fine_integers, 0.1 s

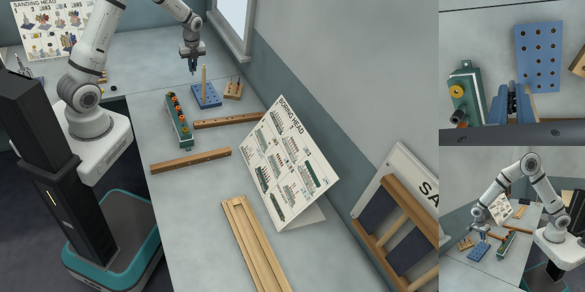R 555 -182 179, 0 0 -100, 68 -73 0, 9. Base. Camera -568 -759 1019, 64 24 -73, 39 -92 4
55498,-18186,17921,29244,11440,19,895,0,0,0

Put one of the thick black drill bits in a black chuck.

49870,-16765,18598,29308,11454,-37,0,2,-1,2
